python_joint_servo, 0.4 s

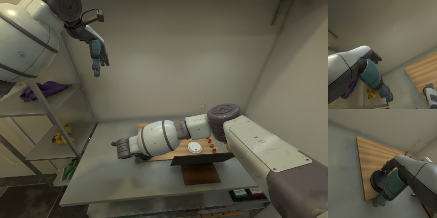R joints 85 12 -110 92 40 -94 130, 652 52 35, 5 -5 -100, 77 -63 7, 107, tips 21 -6 153, 34 122 155, 9 122 155. L joints 90 39 -46 100 56 -103 43, 742 196 563, 0 0 -100, -100 0 0, 119, tips 22 14 152, 30 -130 154, 6 -130 154. Torso joints 551. Base. Camera 139 -11 747, 81 -10 -58, -12 -99 0
right.servo_j([1.492, 0.218, -1.921, 1.606, 0.701, -1.638, 2.272])
right.gripper.move(0.107)
right.move_thumb(0.021, -0.006, 0.153)
right.move_index(0.034, 0.122, 0.155)
right.move_middle(0.009, 0.122, 0.155)
left.servo_j([1.578, 0.679, -0.810, 1.746, 0.977, -1.803, 0.749])
left.gripper.move(0.119)
left.move_thumb(0.022, 0.014, 0.152)
left.move_index(0.030, -0.130, 0.154)
left.move_middle(0.006, -0.130, 0.154)
torso.move(0.551)
base.move(0.000, 0.000, 0.000)

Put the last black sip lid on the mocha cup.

right.servo_j([1.477, 0.171, -1.952, 1.608, 0.651, -1.711, 2.323])
right.move_thumb(0.021, -0.005, 0.153)
right.move_index(0.034, 0.121, 0.155)
right.move_middle(0.009, 0.121, 0.155)
left.servo_j([1.580, 0.677, -0.810, 1.747, 0.977, -1.804, 0.750])
